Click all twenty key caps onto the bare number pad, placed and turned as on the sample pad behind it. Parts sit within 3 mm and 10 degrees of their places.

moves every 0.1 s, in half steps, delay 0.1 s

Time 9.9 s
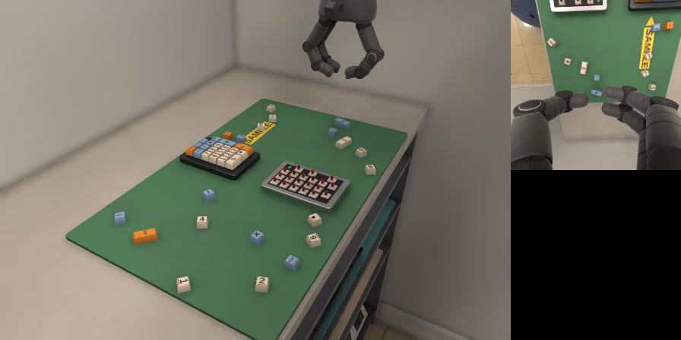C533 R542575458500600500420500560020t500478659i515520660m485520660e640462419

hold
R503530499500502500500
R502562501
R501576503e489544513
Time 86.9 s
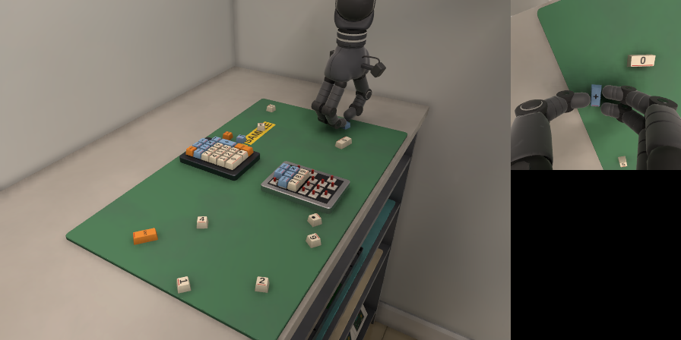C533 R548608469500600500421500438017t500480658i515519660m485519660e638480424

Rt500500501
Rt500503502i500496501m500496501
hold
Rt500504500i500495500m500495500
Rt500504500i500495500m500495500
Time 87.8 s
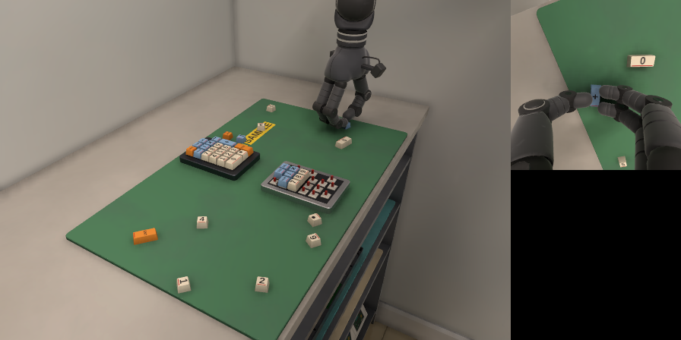C533 R548608469500600500421500438009t500483659i515514660m485514660e638480424

R499490497i500496498m500496498
R499482497
R499464497
R499442497e504472495
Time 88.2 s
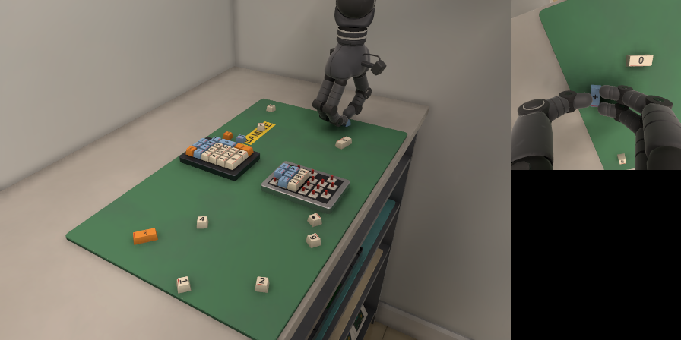C533 R548604469500600500421500438009t500483659i515514660m485514660e639479423

R501444496e499472496
R501470496
hold
hold
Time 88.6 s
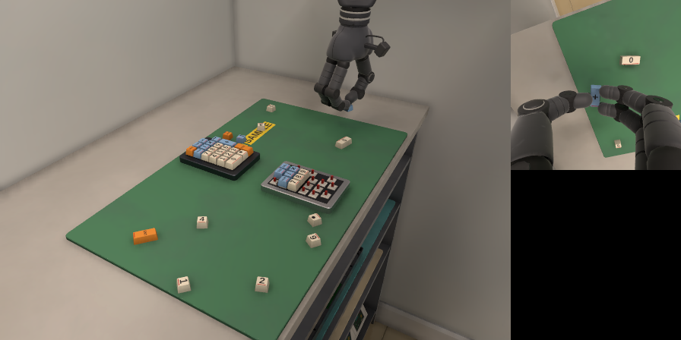C533 R548597469500600500421500438009t500483659i515514660m485514660e640474422

hold
hold
R493496483500476500500
R487496470500450500500
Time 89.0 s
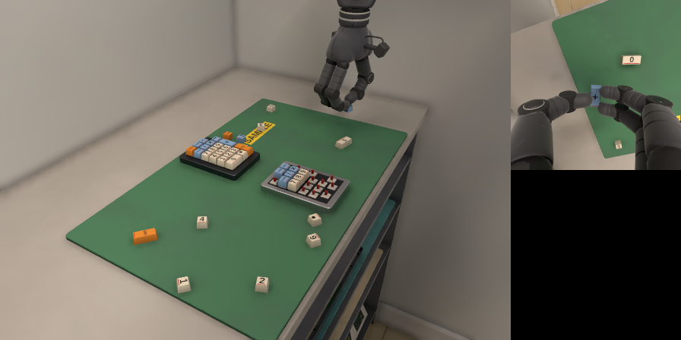C533 R548597469500600500423500436009t500483659i515514660m485514660e640474422

R482496458502432501500
R480496453502420501500e489478496
R480496451500416500500e482474496
R480496451498416499500e484480497
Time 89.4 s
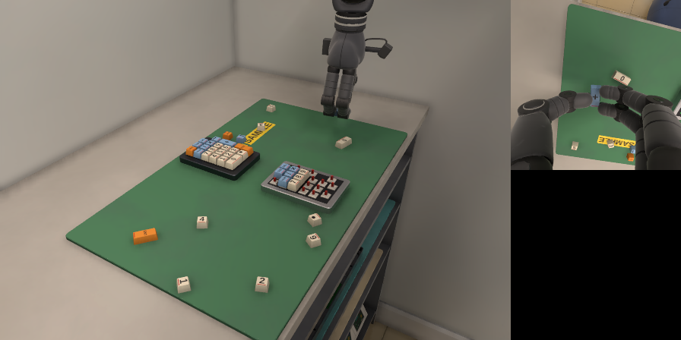C533 R544597459500600501475501403009t500483659i515514660m485514660e637469421

R479496449498414499500e490492499
R481496449500414500500e495510503
R480496451499414502500
R480498451497414501500
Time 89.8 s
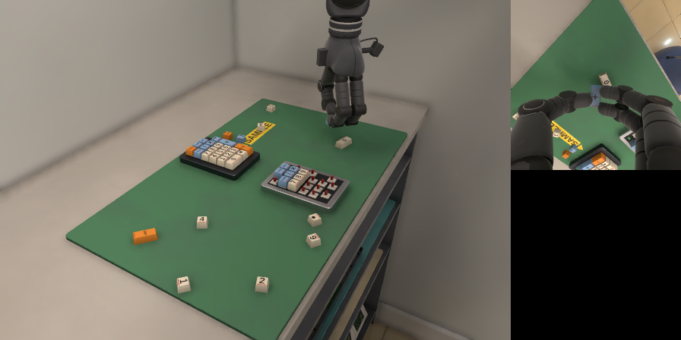C533 R540597450500600500533500406009t500483659i515514660m485514660e636467421

R478498451500416500500
R478496451500416500500e491506503
R479494449500414500500e492510504
R480498451500414500500e481494500
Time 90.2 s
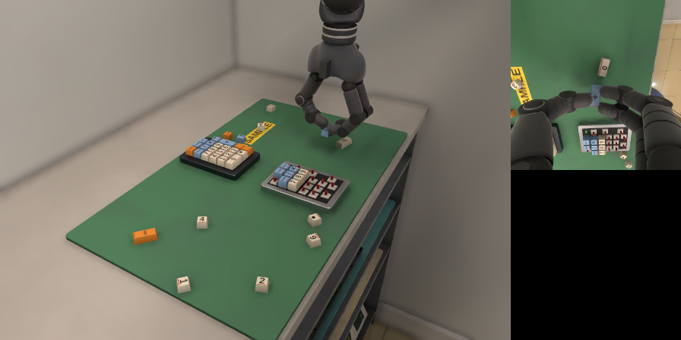C533 R535597438500600500588500453009t500483659i515514660m485514660e633466421

R480498451500414500500e473486498
R478496451497416501500e476482496
R478496451497416501500e474480496
R481496449500414500500
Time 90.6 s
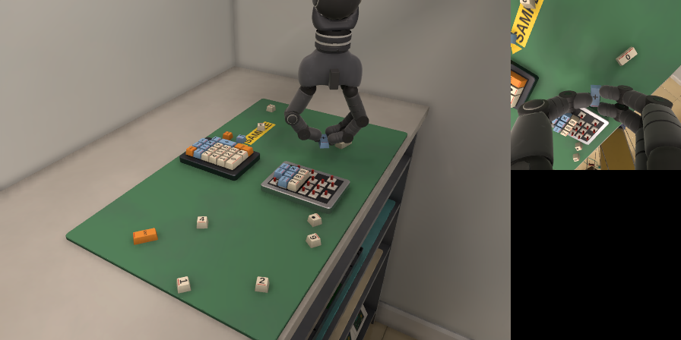C533 R531597429500600499600500508009t500483659i515514660m485514660e628462420

R480498451500414500500
R480498451499416502500e481502500
R483502456499426502500e490518505
R487508464500438500500e487518506
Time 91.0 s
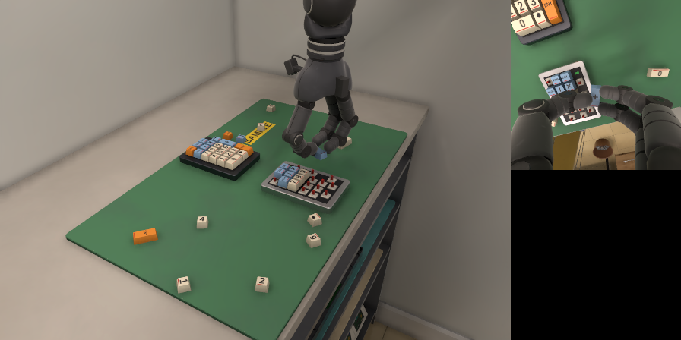C533 R527597418500600500574500567009t500483659i515514660m485514660e622458419

R489506475500458500500
R492502485500478500500
R497500491500490500500
hold
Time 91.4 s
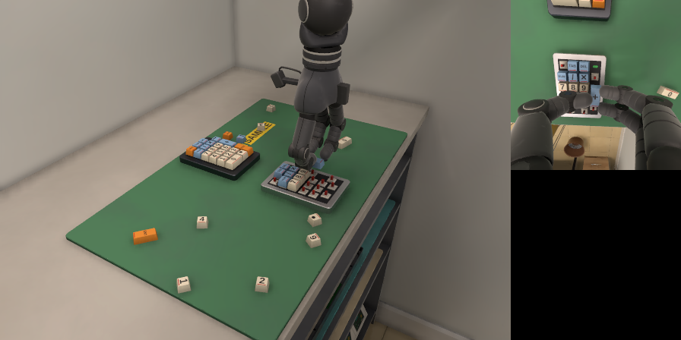C533 R525599414500600500552500585009t500483659i515514660m485514660e619460420

hold
hold
R499504497
R499510496
R499510496
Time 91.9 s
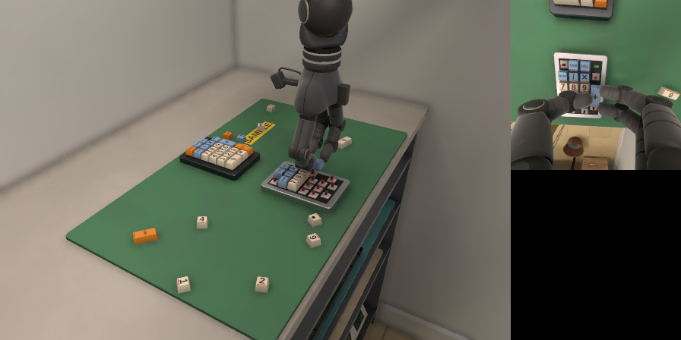C533 R525600414500600500552500585009t500483659i515514660m485514660e619460420

R499508497
R499506497
R499504497i500498499m500497499
Rt500501499i500499500m500499500
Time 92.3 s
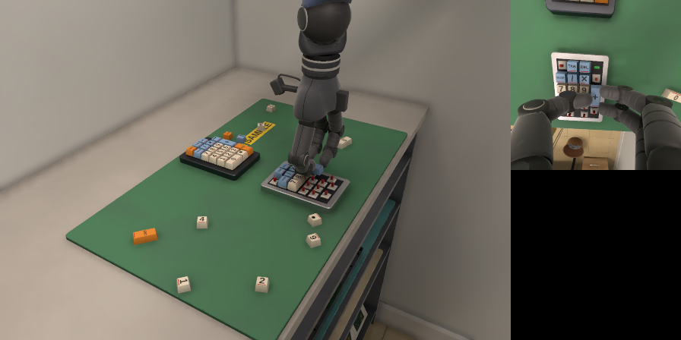C533 R525602414500600500552500585009t500483659i515514660m485514660e619462420

Rt500499500i500501500m500501500
Rt500497500i500502500m500502500
Rt500496500i500504500m500504500
Rt500497500
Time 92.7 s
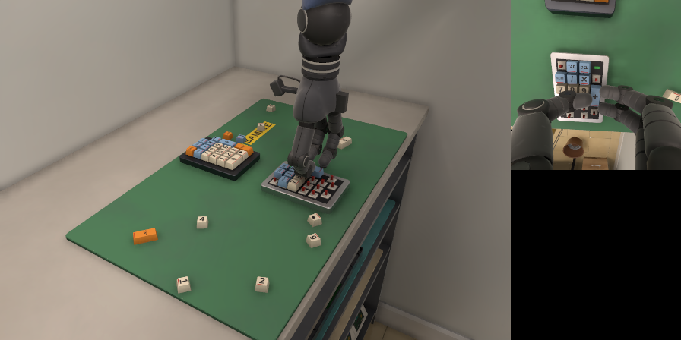C533 R525603414500600500552500585010t500482659i515515660m485515660e618462420

Rt500499500
hold
R501496498t500498500i500502500m500503500
R501490498i500502500
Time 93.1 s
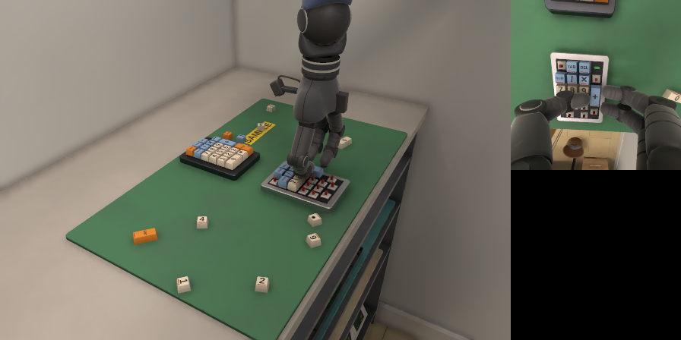C533 R525603414500600500552500585016t500480659i515518660m485518660e618462420

R499484496i500502500m500502500
R499486496
hold
hold
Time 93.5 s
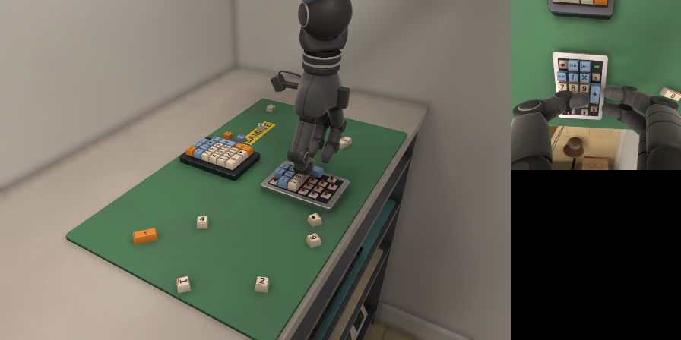C533 R525600414500600500552500585020t500478659i515520660m485521660e619461420

hold
hold
R507498511506500496500
R514500521513500494500
R510506514510500495500
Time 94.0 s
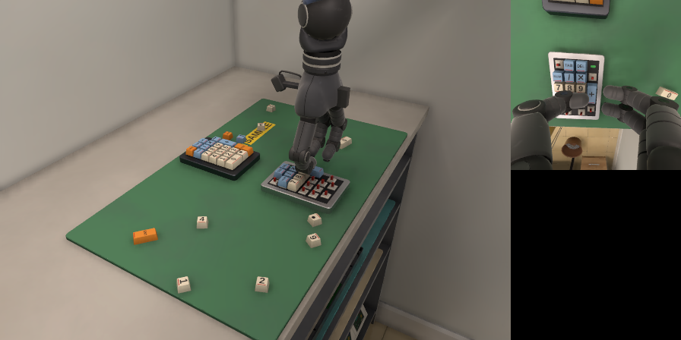C533 R526601416502600503552497585020t500478659i515520660m485521660e618461420

R506512502
R501514498
R501514498t500500501
R500514500
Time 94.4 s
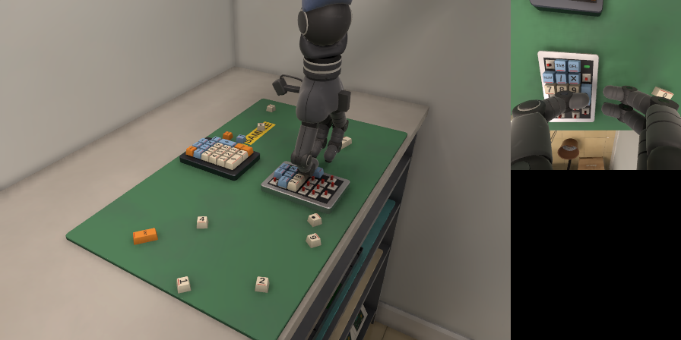C533 R527603417503600505552494585020t500478657i515520660m485521660e617461420

hold
Rt500499504
hold
R502506501501500498500t500499505
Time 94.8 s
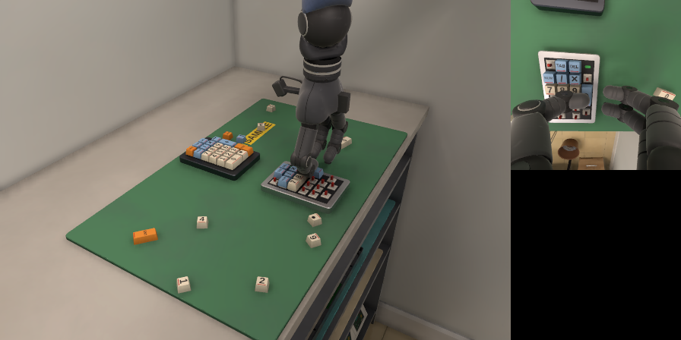C533 R527603417503600505552494585019t500479656i515520660m485521660e617462420

R504490501498500499500t500498505
R498474499495502503500t500498505e518490497
R477474482494514504500e501494498
R451480463496528505500t500500499e470508501
